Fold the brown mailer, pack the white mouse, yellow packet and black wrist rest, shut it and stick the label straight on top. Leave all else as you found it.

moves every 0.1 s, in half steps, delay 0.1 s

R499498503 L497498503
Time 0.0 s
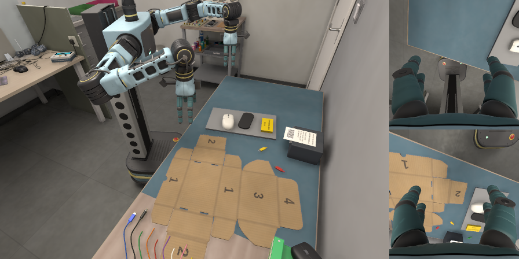C543 R488619408500600501511499599112t519434631i519566631m481566631r481434631e415586400 L540616510500600500489500401112t519566631i519434631m481434631r481566631e497571574

R499492503 L497494503
R499480503e502480499 L499480503e499482496
R499462503e502462499 L499462503e499464496
R497444503e502446499 L499444503e499448496
R497434503e502440499 L497434503e498442494
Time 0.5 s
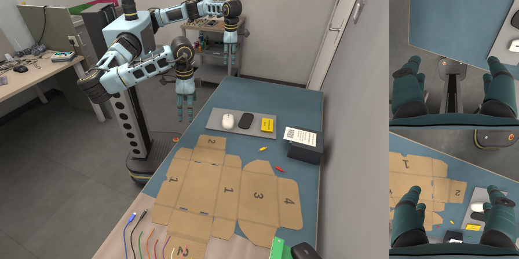C543 R489617408500600501511499599112t519434631i519566631m481566631r481434631e416584400 L540613510500600500489500401112t519566631i519434631m481434631r481566631e497569574

R497432503e504438499 L497432503e498440494
R498436501e504440499 L497436503e498440494
R498444501e502444499 L499446503e499446496
R499460503e500452500 L499462503e502458499
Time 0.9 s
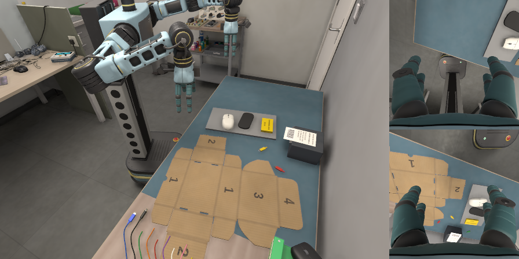C543 R488606409500600501511499599112t519434631i519566631m481566631r481434631e416574400 L540602510500600500489500401112t519566631i519434631m481434631r481566631e497559573

Le501476497
hold
hold
hold
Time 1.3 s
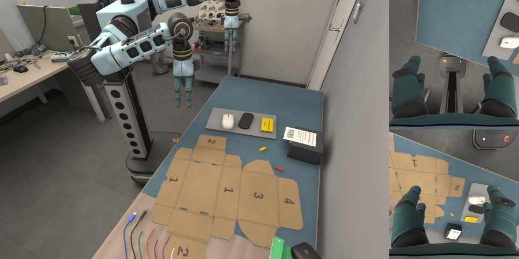C543 R488601409500600501511499599112t519434631i519566631m481566631r481434631e416568400 L540598510500600500489500401112t519566631i519434631m481434631r481566631e497553574

hold
hold
B500497499
B500490496
B500482492
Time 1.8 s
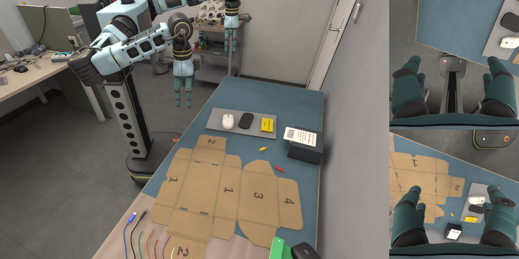C543 R488601408500600501511499599112t519434631i519566631m481566631r481434631e415568400 L540598510500600500489500401112t519566631i519434631m481434631r481566631e497553573

B499474489
R496502493 B499467487
B499461484
B498455481
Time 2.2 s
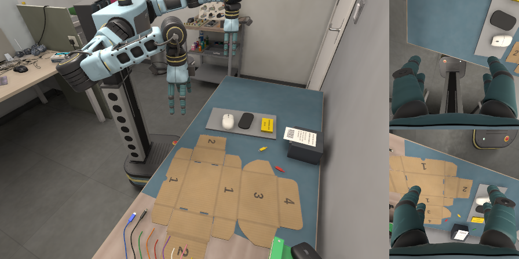C543 R483601396500600500514500599112t519434631i519566631m481566631r481434631e410568389 L538598496500600500486500401112t519566631i519434631m481434631r481566631e497553560

B498450480
B498446478
B498444477
B498442476
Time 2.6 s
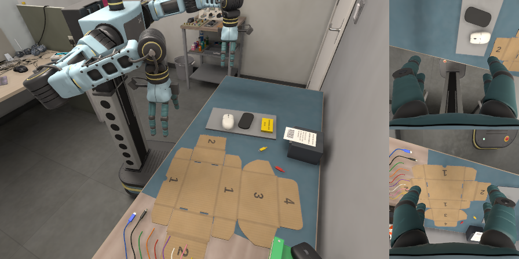C543 R472601370500600501520499598112t519434631i519566631m481566631r481434631e398569369 L532598467500600500480500402112t519566631i519434631m481434631r481566631e496553534

B498440475
B497440475
B497441476
B498443477
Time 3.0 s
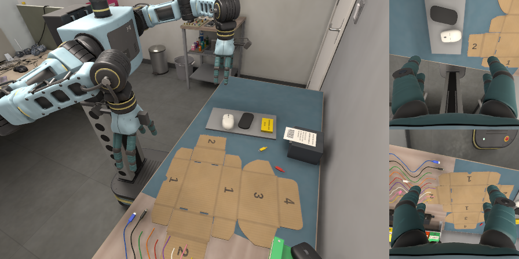C543 R456601340500600501527499596112t519434631i519566631m481566631r481434631e382569344 L523598432500600500473500404112t519566631i519434631m481434631r481566631e492553502

B498446478
B498450479
B499455481
B499461484
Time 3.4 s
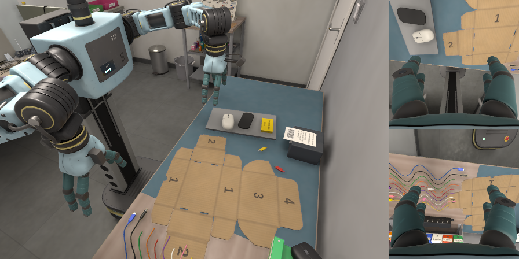C543 R441601317500600501533499594112t519434631i519566631m481566631r481434631e366568323 L514598405500600500468500405112t519566631i519434631m481434631r481566631e486553473

B499467486
B499474489
B500481492
B500489496
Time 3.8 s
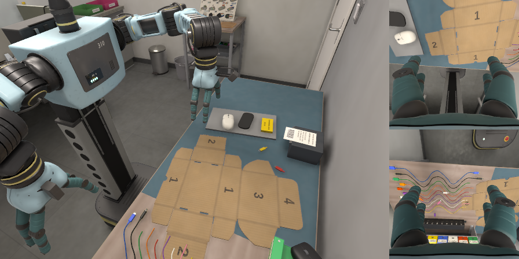C543 R427601298500600501538499593112t519434631i519566631m481566631r481434631e355568310 L505598382500600500463500407112t519566631i519434631m481434631r481566631e481553455

hold
hold
hold
hold
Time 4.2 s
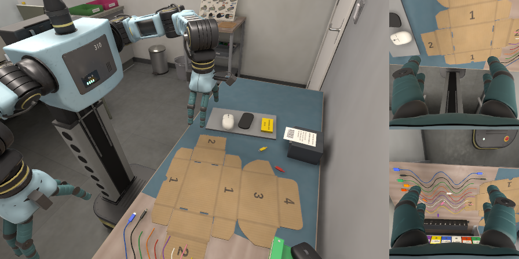C543 R425601296500600501538499592112t519434631i519566631m481566631r481434631e353568308 L504598379500600500462500407112t519566631i519434631m481434631r481566631e481553452

hold
hold
hold
hold
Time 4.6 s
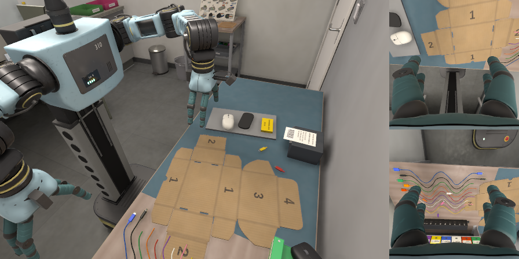C543 R425601295500600501538499592112t519434631i519566631m481566631r481434631e353568308 L503598379500600500462500407112t519566631i519434631m481434631r481566631e480553452

hold
L496500501498500501500
L494504494494502502500
L488510483487502504500
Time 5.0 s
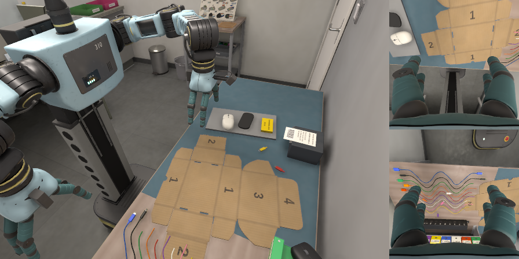C543 R425601296500600501538499592112t519434631i519566631m481566631r481434631e353568308 L504598379500600500462500407112t519566631i519434631m481434631r481566631e480553452

L481518468478504505500e506510504
L472524454468504511500e509514514
L464528440458504514500e512520517
L452526430447504519500e516528524
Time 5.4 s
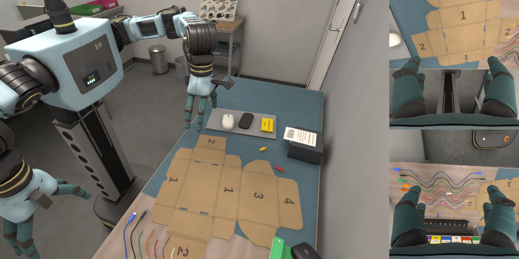C543 R425601296500600501538499592112t519434631i519566631m481566631r481434631e353568308 L501600374497599490460489409112t519566631i519434631m481434631r481566631e481555453

L440520419439502524500e518536530
L428510414430498531500e520540536
R499498503 L419494415424492538500e521544544
L415476421419486543500e520546548
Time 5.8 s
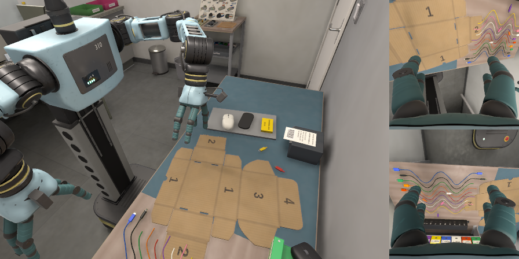C543 R425601295500600501538499592112t519434631i519566631m481566631r481434631e353568308 L492604360485590459463457418112t519566631i519434631m481434631r481566631e484559457

L416458431416480551500e519550553
L426438447414472560500e517550558
L442420464415462568500e514554561
L467398483418450584500e510558556
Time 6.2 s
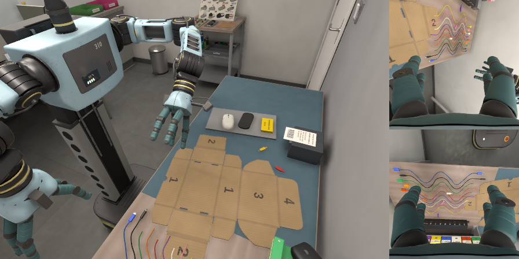C543 R425601295500600501538499592112t519434631i519566631m481566631r481434631e353568308 L478598346471556422487417445112t519566631i519434631m481434631r481566631e487566465

L504374499424436615500
L554360510434424658500e499566536
L599374520445422693500
L632424530457422708500
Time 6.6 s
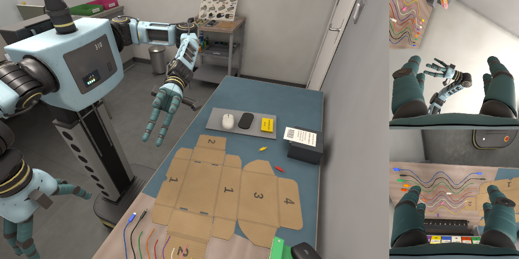C543 R425601296500600501538499592112t519434631i519566631m481566631r481434631e353568308 L476577343486501401552415491112t519566631i519434631m481434631r481566631e488574474

L639496539471420693500e484574490
L626570549496414655500e479576482
L595630564529418615500e475576476
L556666581556428587500e475568481
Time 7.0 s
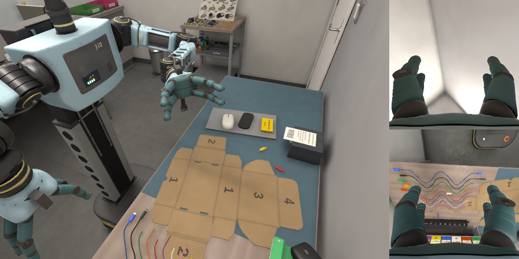C543 R425601295500600501538499592112t519434631i519566631m481566631r481434631e353568308 L500571348539494408592507539112t519566631i519434631m481434631r481566631e487585474

L520678599571442574500e477556487
L491672614575454568500e479548494
L470654626572462565500e482538502
L458630629568468560500e487530506
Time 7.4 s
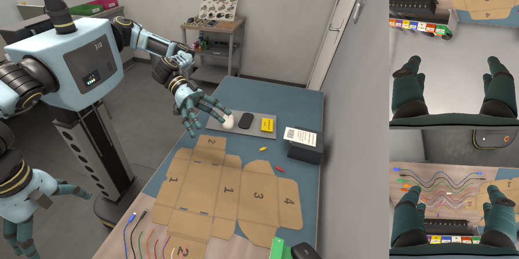C543 R425601295500600501538499592112t519434631i519566631m481566631r481434631e353568308 L507600363560546434563524574112t519566631i519434631m481434631r481566631e483595473

L453602627561472551500e490522509
L452578617555478545500e492516509
L455558601547484535500e494512506
L464540581538488527500
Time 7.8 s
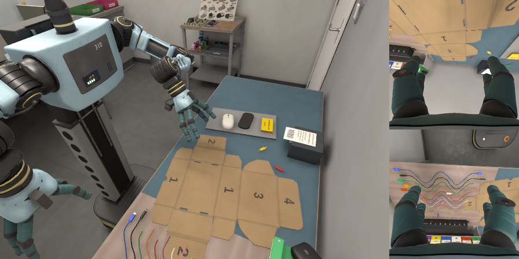C543 R425601295500600501538499592112t519434631i519566631m481566631r481434631e353568308 L500620384548580466543512589112t519566631i519434631m481434631r481566631e481600475

L473526559528492520500
L482514535517494513500
hold
L496502508
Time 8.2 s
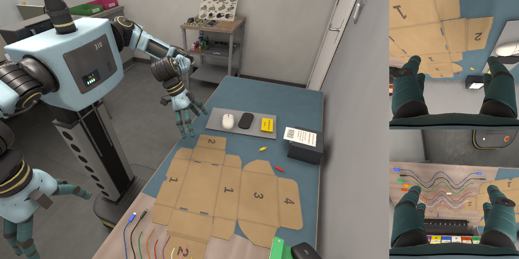C543 R425601295500600501538499592112t519434631i519566631m481566631r481434631e353568308 L495625395539591483538501593112t519566631i519434631m481434631r481566631e480601476

hold
hold
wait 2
L497498503
L497498505
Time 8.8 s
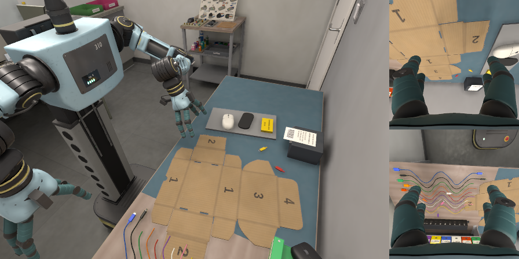C543 R425601295500600501538499592112t519434631i519566631m481566631r481434631e353568308 L494626396538591485537500593112t519566631i519434631m481434631r481566631e480601476

hold
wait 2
L499498503
R499500503
R497504499499504498500
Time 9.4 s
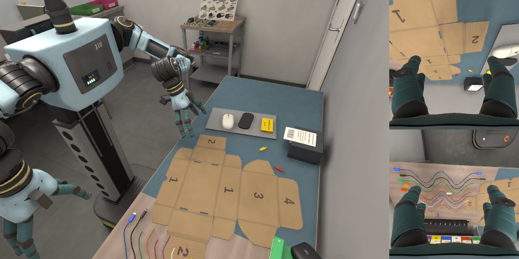C543 R425601295500600501538499592112t519434631i519566631m481566631r481434631e353568308 L494626396538591485537500593112t519566631i519434631m481434631r481566631e480601476

R496512495497508499500
R496522493497512497500
R497534490497516497500e493524504 Le500500500
R499544492496518495500e491534505
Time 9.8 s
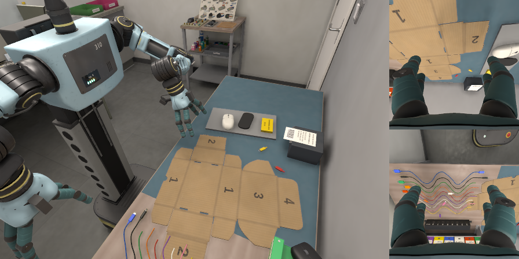C543 R425604294501600500543500590112t519434631i519566631m481566631r481434631e352569308 L494626396538591485537500593112t519566631i519434631m481434631r481566631e480601476

R507552496496518493500e496546506
R518562503495518491500e504552505
R534568514496516489500e512558504
R551570527498514486500e525564505
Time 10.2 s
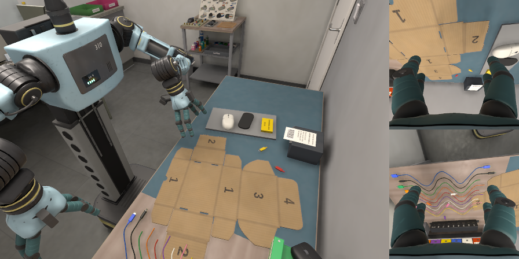C543 R427613293505600497552500585112t519434631i519566631m481566631r481434631e351576309 L494626396538591485537500593112t519566631i519434631m481434631r481566631e480601476

R571568542497508484500e537564503
R588560557496502482500e553564501
R603550571494496481500e563558500
R612536583493490479500e573550499
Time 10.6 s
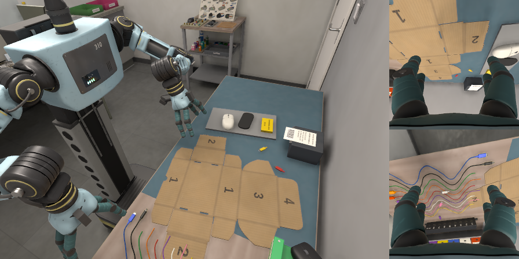C543 R439625299512599495556497583112t519434631i519566631m481566631r481434631e357586310 L494626396538591485537500593112t519566631i519434631m481434631r481566631e480601476

R616522590491486478500e578538500
R613508595488482477500e580526499
R605498594486480477500e580512499
R593490590487480479500e573504499
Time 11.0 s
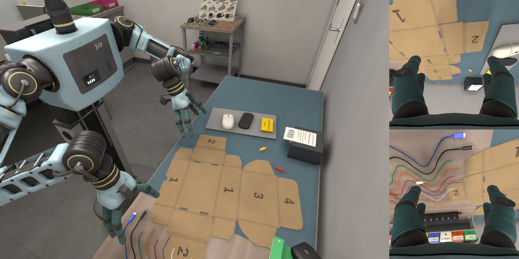C543 R458629314524597491549496587112t519434631i519566631m481566631r481434631e369594310 L494626396538591485537500593112t519566631i519434631m481434631r481566631e480601476

R576486578486482482500e565496500
R560484567488484483500e552492500
R544486551489488487500e540492500
R528490535e527494499
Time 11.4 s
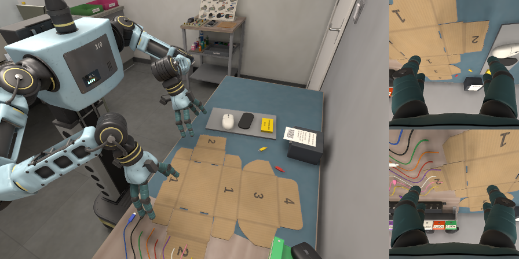C543 R471627326535593486540499592112t519434631i519566631m481566631r481434631e381594310 L494626396538591485537500593112t519566631i519434631m481434631r481566631e480601476

R513494521496496495500
hold
R499498504
hold
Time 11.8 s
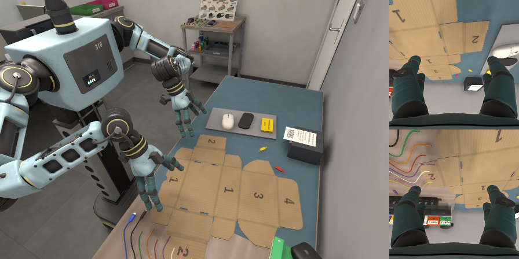C543 R474626329538591484538500593112t519434631i519566631m481566631r481434631e384593310 L494626396538591485537500593112t519566631i519434631m481434631r481566631e480601476

hold
hold
hold
R497498503
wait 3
L517526482500498500500
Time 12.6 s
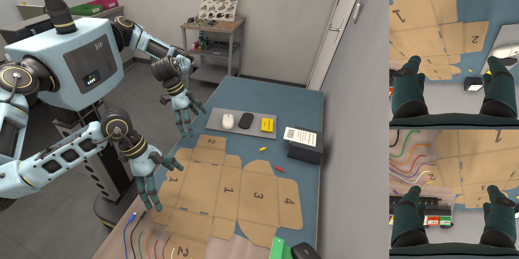C543 R474626329538591485538500593112t519434631i519566631m481566631r481434631e384593310 L494626396538591485537500593112t519566631i519434631m481434631r481566631e480601476

R503504503500498500500 L536554461500494500500
R528532501500496500500 L550574446500492500500
R554566499500492500500 L555582442499492498500
R571592500500490500500 L554584446499492498500
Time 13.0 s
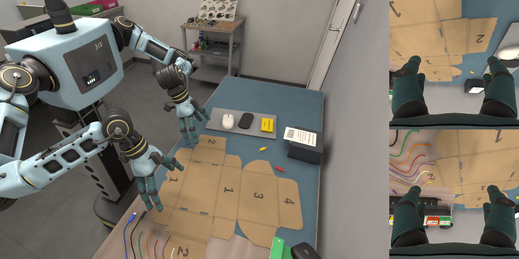C543 R474626329538591485537500593112t519434631i519566631m481566631r481434631e385593310 L498631392537592486535500594112t519566631i519434631m481434631r481566631e479602472

R575602498500488500500 L551586452499492498500
R569604498 L545588464
R560604497499492498500 L538588475
R547600497 L531584486
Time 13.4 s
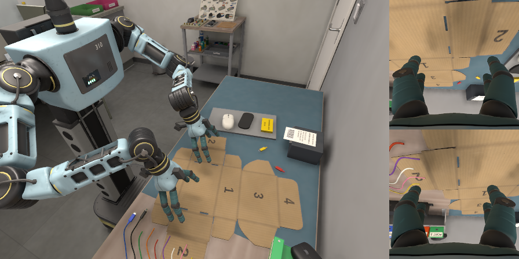C543 R487643329538592488532500595112t519434631i519566631m481566631r481434631e393600315 L508647382538592489530499595112t519566631i519434631m481434631r481566631e476604464

R535594497 L525576492497500499500
R521576499 L514560498
R511556501 L506544500
R503532501 L501524502
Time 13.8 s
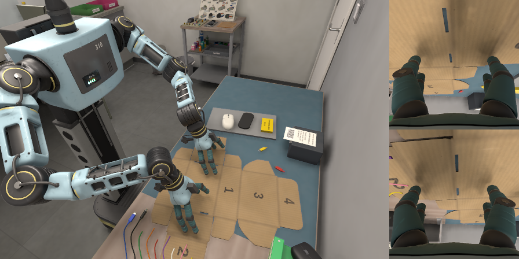C543 R494659328538592488530500596112t519434631i519566631m481566631r481434631e398605320 L512660380538592488530500596112t519566631i519434631m481434631r481566631e473606461

hold
hold
hold
R490506516 L493506517
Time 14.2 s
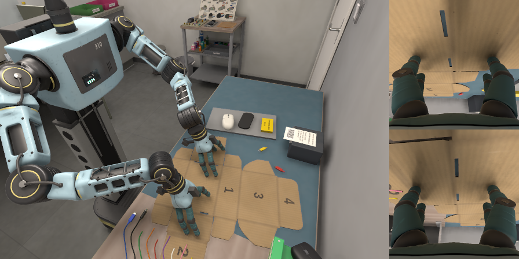C543 R495662328539591488530500596112t518434631i519566631m481566631r481434631e398606321 L512662380539591488530500595112t518566631i519434631m481434631r481566631e473607461

R481506532 L483506531
R465506541 L469506540t501500500
R454504540 L455506542
R447504532t501502501 L449506536500498500500i500502501
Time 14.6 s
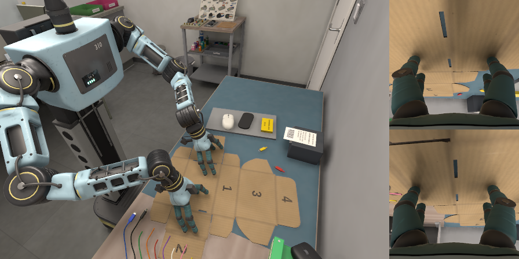C543 R493662331539591488530499596112t518433631i519566631m481566631r481434631e396607321 L510662383539591488530500595112t518566631i519433631m481434631r481566631e473608465

R451504523501498502500 L448506528t502501500
R463504514t502502501 L459506518
Ri500498501 L476506510501498502500i500503501
Lt502499500
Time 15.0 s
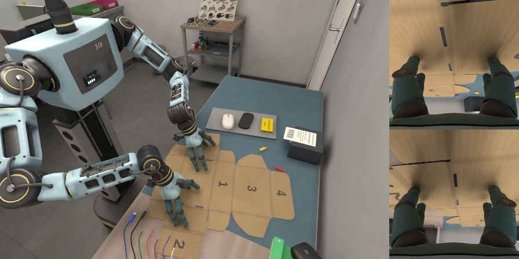C543 R485663335539591488529500596112t518433631i519567631m481566631r481434631e391607319 L503662387539591488529500596112t518567631i519432630m481434631r481566631e473611470

R495504504500500500500t502503501 Lt502498501
Ri500497501 L495504504t502497501i500504502
hold
Lt502496501i500505502
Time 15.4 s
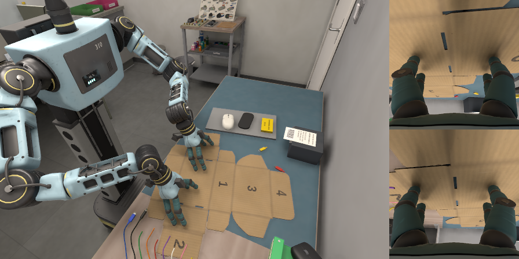C543 R484662335539591488529500596112t519433631i519567631m481566631r481434631e390607318 L502662388539591488529500596112t518568630i519432630m481434631r481566631e472611470

R499504503500504500500 L505506503500504500500
R504504505500510500500t501504501 L521506499500510500500
R501504510500520500500 L535506499500518500500
R494506519501528502500i500497501 L546506500500528500500t501496502i500506502
